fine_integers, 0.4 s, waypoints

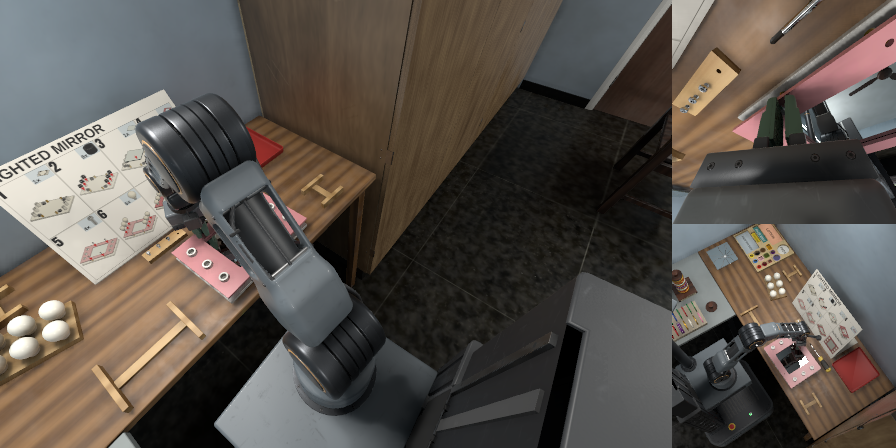R 528 -70 831, 0 0 -100, -50 -87 0, 7. Base. Head -55 53. Camera -17 106 1454, 35 -50 -80, -82 -57 0
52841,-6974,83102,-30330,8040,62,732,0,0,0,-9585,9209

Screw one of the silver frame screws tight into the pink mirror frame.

52852,-6975,83096,-29866,9642,73,35,0,0,-2,-9572,9208
